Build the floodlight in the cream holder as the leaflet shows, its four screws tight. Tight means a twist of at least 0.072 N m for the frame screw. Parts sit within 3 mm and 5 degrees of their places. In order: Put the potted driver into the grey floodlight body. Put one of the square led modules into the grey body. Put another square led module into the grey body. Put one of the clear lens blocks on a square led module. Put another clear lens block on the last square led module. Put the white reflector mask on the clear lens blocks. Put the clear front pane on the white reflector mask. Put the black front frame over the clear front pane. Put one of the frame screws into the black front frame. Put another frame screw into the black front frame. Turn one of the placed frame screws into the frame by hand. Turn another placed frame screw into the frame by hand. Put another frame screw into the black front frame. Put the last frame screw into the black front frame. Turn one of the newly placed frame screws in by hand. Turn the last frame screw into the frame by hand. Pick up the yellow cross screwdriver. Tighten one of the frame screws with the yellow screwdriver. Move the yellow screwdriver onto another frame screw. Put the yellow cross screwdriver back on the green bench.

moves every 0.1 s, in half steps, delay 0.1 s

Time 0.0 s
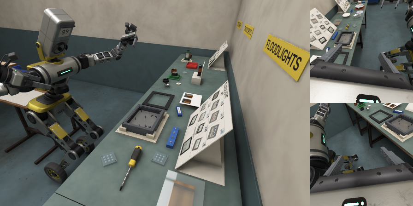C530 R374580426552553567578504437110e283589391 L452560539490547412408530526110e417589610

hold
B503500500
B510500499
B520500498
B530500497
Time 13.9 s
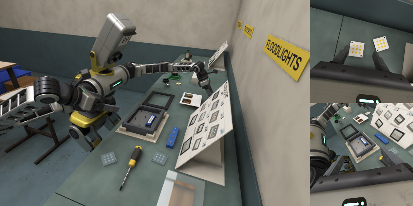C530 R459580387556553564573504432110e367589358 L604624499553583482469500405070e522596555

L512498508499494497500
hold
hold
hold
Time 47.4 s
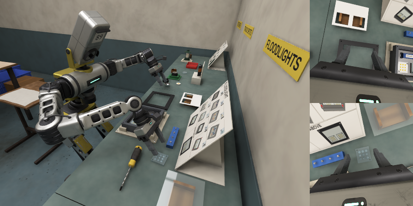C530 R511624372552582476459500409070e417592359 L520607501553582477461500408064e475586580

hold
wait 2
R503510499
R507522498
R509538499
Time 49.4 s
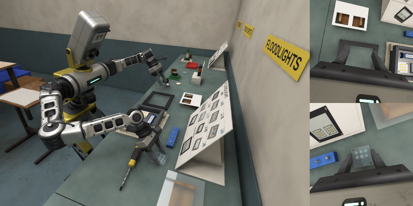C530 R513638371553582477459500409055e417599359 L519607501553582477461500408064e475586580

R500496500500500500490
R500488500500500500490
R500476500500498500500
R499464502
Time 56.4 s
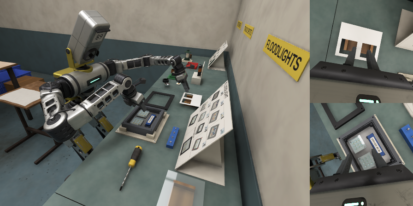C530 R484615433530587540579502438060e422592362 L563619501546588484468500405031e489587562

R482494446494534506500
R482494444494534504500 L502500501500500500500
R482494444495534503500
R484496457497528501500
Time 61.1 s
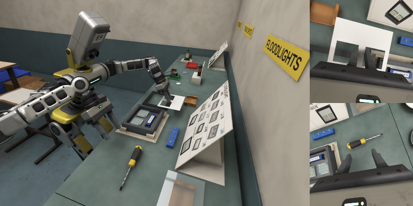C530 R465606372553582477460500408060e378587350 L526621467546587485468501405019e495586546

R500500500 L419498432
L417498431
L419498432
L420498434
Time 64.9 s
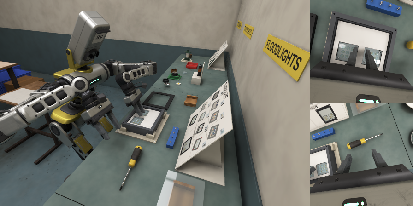C530 R464607372553582477460500408060e378588350 L488623435546587484468500405024e495582508

L500454500e491448503
L500468500e493466502
L500480500
hold
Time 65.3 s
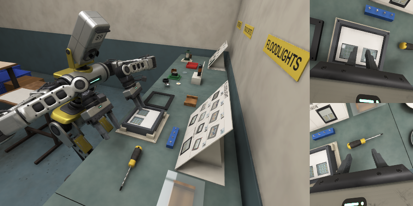C530 R464606372553582477461500408060e378587350 L488616435546588484468500405024e494575508

hold
L500500500
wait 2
R500492500e502496501 L500492500e500492500
R500480500e502484501 L500480500e500480500
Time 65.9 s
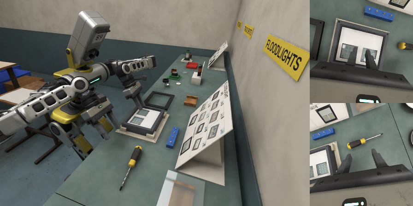C530 R464606372553582477460500408060e378587350 L488615435546588484468500405024e494574508

R500468500e500468500 L500468500e500468500
R500458500e502460501 L500458500e500458500
R500450500e504454501 L500450500e498452499
R500452500e504456501 L500450500e498454499
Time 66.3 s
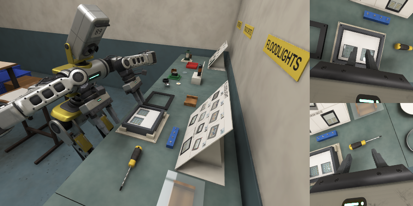C530 R464598372553582477460500408060e378581350 L488606435546587484468500405024e494567508

R500456500e502460501 L500458500e500460500
R500460500e500460500 L500462500e500462500
R500464500e500462500 L500464500e500464500
R500464500e500464500 L500464500e500462500
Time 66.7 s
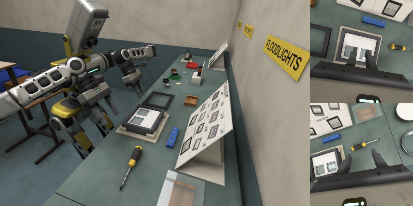C530 R465588372553582477461500408060e379572350 L488596435546587484468500405024e494558508

R500462500e500462500 L500462500e500462500
R500462500e500462500 L500462500e500462500
R500464500e500462500 L500464500e500464500
R500464500e500464500 L500464500e500464500
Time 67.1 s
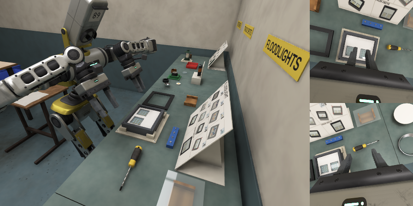C530 R465580372553582477461500408060e379564350 L488588435546587484468500405024e494549508

R500464500e500464500 L500464500e500464500
R500464500e500464500 L500464500e500464500
R500470500e498466499 L500470500e502466501
R500482500e496472501 L500482500e502474501
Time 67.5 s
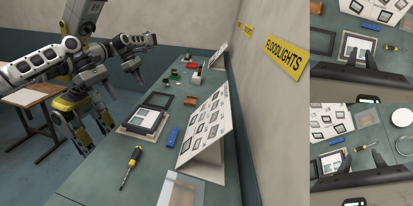C530 R465572372553582477461500408060e379555350 L488580435546587484468500405024e494541508

hold
hold
hold
hold
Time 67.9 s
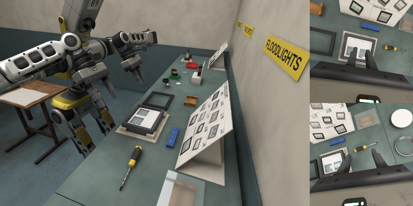C530 R465571372553582477460500408060e378552350 L488579435546588484468500405024e494538508

hold
B497500500
B486500500
B471500500
B461500500
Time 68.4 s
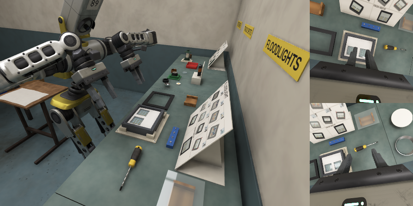C530 R463571373553582477461500408060e376552350 L487579436546588485468500405024e492538509

B462500500
B474500501
B490500499
B501500493
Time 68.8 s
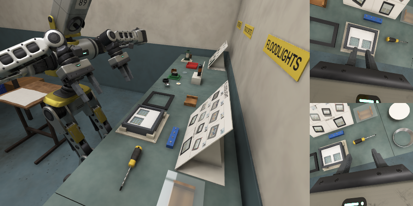C530 R448570380553582477461500408060e362552356 L471578442546587484468500405024e478538516

B503500482
B501500471
R496498499 L496498499 B500500461
B500500451
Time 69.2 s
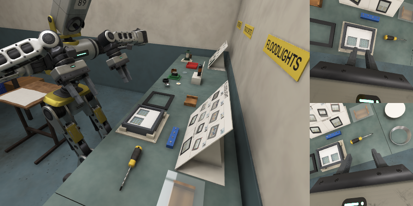C530 R443571376552582475456500410060e356552357 L470579437545588482463500407024e479538510

R499500497 B500500443
B499500436
L498500499 B499500431
B500500426
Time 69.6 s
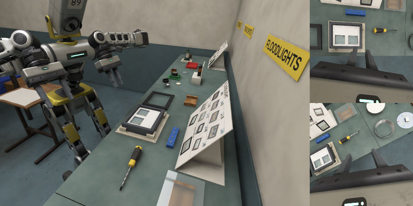C530 R423570365546582466441500419060e333552362 L460579421541588475448500415024e481538492

B500500424
B500500423
B500500424
B500500426
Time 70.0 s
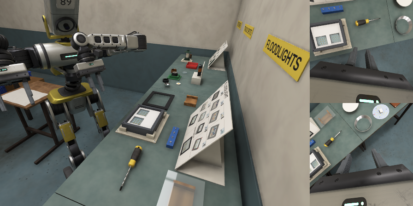C530 R389570357536582455422500437060e299552380 L439579401533588465427500431024e478538460

B500500430
B500500436
B500500443
B500500451
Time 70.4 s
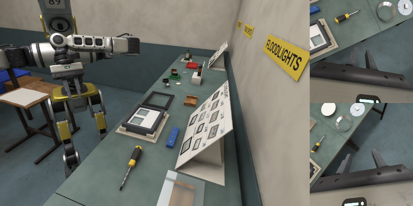C530 R364570356527582449412500453060e283552393 L422579391526588459416500446024e472538444

B500500461
R502500501 B500500471
L502500501 B500500481
hold
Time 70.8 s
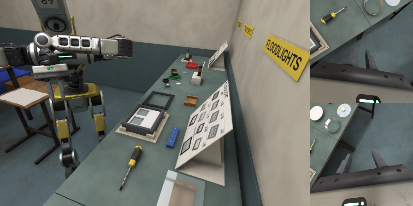C530 R348570359521582446407500464060e272552405 L410579385521587456410500457024e466538432

R503500499 L502500501 B503500504
B509500515
B516500526
L503502497 B523501537
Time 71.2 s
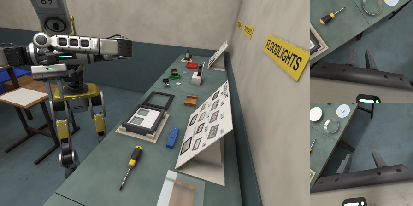C530 R351570356521582446407500463060e276552399 L412579384522587456410500456024e469538432

R503502499 B529501546
L504500499 B534502555
R503500499 B539502562
B542503568
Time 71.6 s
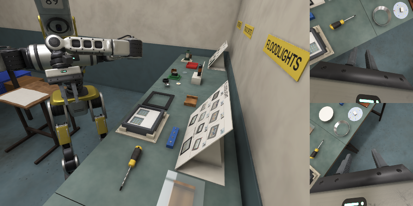C530 R373571344528582450413500451060e291552378 L430579379527587460417500445024e480538434

B544503573
R502500501 B546503576
B547503577
B547503576
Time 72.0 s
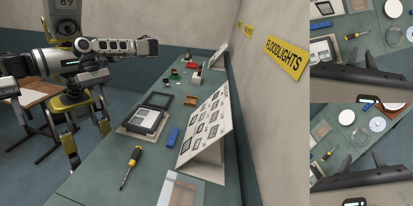C530 R414570329538582457426500433060e326552345 L461579377535587466431500428024e497538441

B545503573
L499500502 B542503569
B539503564
B535502557
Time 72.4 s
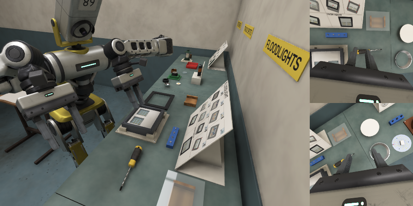C530 R458571324547582467443500418060e369552319 L493579381542588475449500414024e514538452

B530501548
B524501539
R496498501 B517501529
L498498499 B510500518
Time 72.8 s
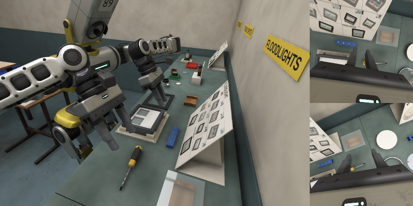C530 R490571327552582475457500410060e404552307 L516579389545588483464500407024e524538463

R496498499
hold
R498500499 L498500499
hold
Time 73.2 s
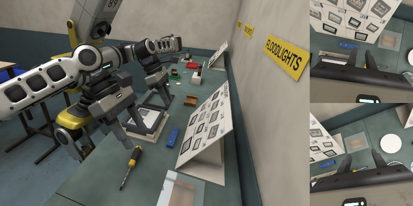C530 R493570328552582476459500409060e406552307 L518579390545588484466500406024e525538463

hold
hold
hold
R503504499499496502500 L502508492
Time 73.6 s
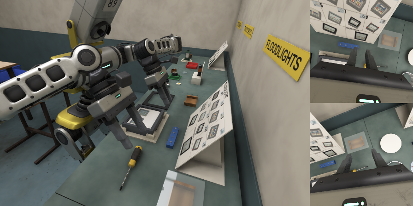C530 R493571328552582476459500409060e406552307 L518579390546587484466500406024e525538463

R504510495496492505500 L503518484501500498493
R507518492495486509500 L507532471499500497500
R510526489494480511500 L512546458497500497493
R513532485493476515500 L513562445497500495500
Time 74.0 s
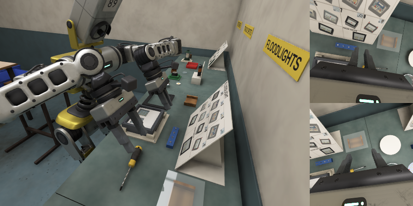C530 R494573326550584478466496406060e407552307 L519584385547587483466500406011e524540460

R514536483491474516500 L514568437497498495496
R514538483490472518500 L514570435497498495500
R513536485490470518500 L516570438497500495497
R513536485491472516500 L516570438497500495500
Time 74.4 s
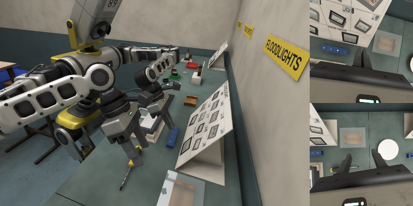C530 R497582322542589483491485402060e410554306 L523601370550585483467500406000e520550447

R514538483491472516500 L514568437498500493500
R514536482491470516500 L513562441
R514536483493470517500 L511552451497500495500
R513536485495470515500 L509536467
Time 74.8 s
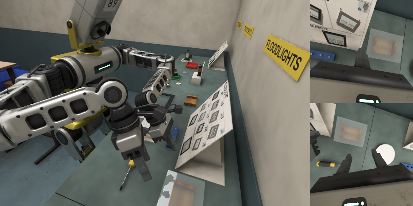C530 R500590319535592485513479403060e413556306 L525614359553583482468501405000e515556438

R514536483496470513500 L504522480
R514536483496468513500 L501510490
R514536483495468515500 L501504496
R514536483495468515500
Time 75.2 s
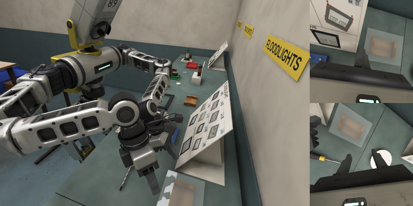C530 R503598315528595489538479410060e418558307 L526618355554582482468500405000e512560434

R514538483495468515500
R514536483496468513500
R514534483498468512500
R514536483500468513500
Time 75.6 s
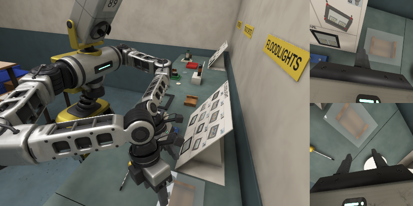C530 R507606312519598492561482423060e424560308 L526618355554582482467500405000e512560434

R514536483500468513500
R514534483500468513500
R513534485501468511500e535502509
R513536485501468511500
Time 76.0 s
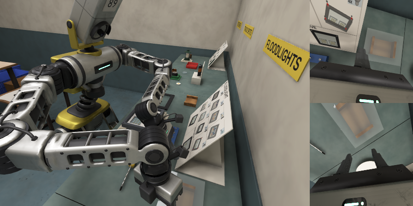C530 R510614308511599497580490440060e431562310 L526618355554582482468500405000e512560434

R514534483501468511500
R513532485501470511500
R511528487501474509500
R507520490500482506500
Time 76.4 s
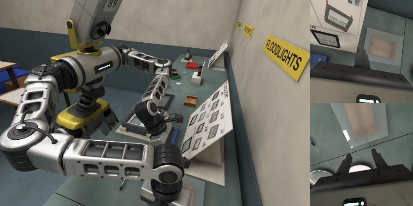C530 R513621305503600499592497461060e438563313 L526618355554582482468500405000e512560434

R504512493501490504500
hold
hold
hold
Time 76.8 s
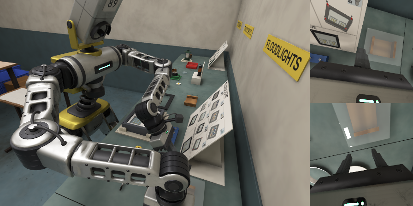C530 R513624304500600500594500467060e442564314 L526618355554582482467500405000e512560434

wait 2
R500508500 L500506500
R500516500 L502516501
R498526499500498500500 L503530499
R498534499 L505538497
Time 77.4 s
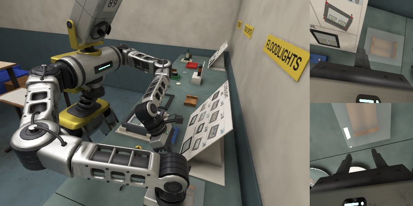C530 R513625304500600500594500467060e442565314 L526620355554582482468500405000e512561434

R500534500 L503540497
R500528500 L503538499
R500520500 L500534500
R500514500 L500526500
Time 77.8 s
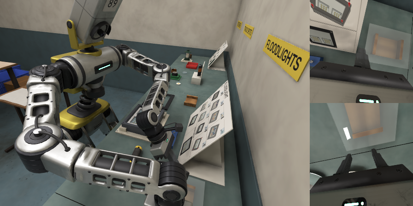C530 R513632304500600500595500468060e442568315 L527628354554582482467500405000e510566433

L500520500
L500512500
hold
hold
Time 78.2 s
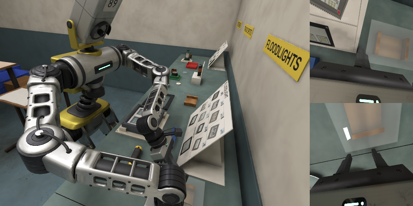C530 R513634304500600500595500468060e443569315 L527633354554582482467500405000e510568433

L500500500
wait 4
R501500503 L501500498
R502500507 L499500496
R503500511 L497500491
R504500514 L495500488
